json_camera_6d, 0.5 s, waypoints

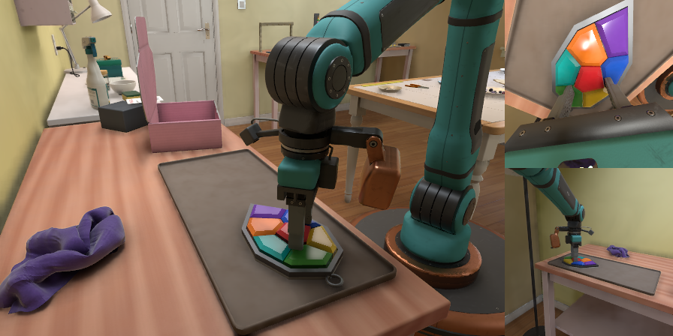R 72 89 509, 2 91 41, 32 -39 86, 58. Camera 326, -1 -91 -40
{"arm": {"position": [0.072, 0.089, 0.509], "rotation": [-0.949, -0.115, 0.295, 0.316, -0.392, 0.864], "gripper": 0.058}}

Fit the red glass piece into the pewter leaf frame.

{"arm": {"position": [0.072, 0.073, 0.503], "rotation": [-0.949, -0.115, 0.295, 0.316, -0.392, 0.864], "gripper": 0.058}}
